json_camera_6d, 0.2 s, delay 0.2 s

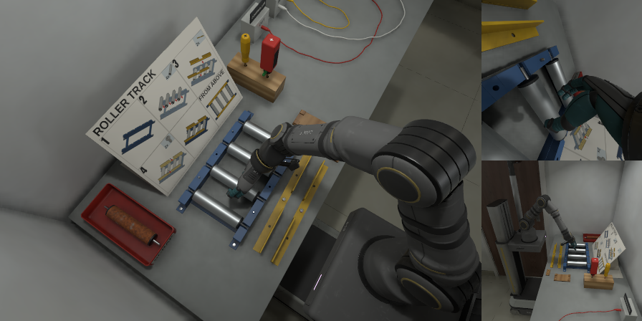R -6 63 772, -35 11 93, -54 79 -29, 52, tips 13 7 104, 20 71 105, 6 72 105. Base. Camera 813, 0 -35 -94
{"arm": {"position": [-0.006, 0.063, 0.772], "rotation": [0.764, 0.609, 0.214, -0.544, 0.786, -0.294], "gripper": 0.052, "thumb": [0.013, 0.007, 0.104], "index": [0.020, 0.071, 0.105], "middle": [0.006, 0.072, 0.105]}, "base": [0.000, 0.000, 0.000]}

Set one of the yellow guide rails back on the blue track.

{"arm": {"position": [0.000, 0.062, 0.756], "rotation": [0.765, 0.608, 0.211, -0.543, 0.786, -0.295], "gripper": 0.052, "thumb": [0.013, 0.007, 0.104], "index": [0.020, 0.071, 0.105], "middle": [0.006, 0.071, 0.105]}, "base": [0.000, 0.000, 0.000]}
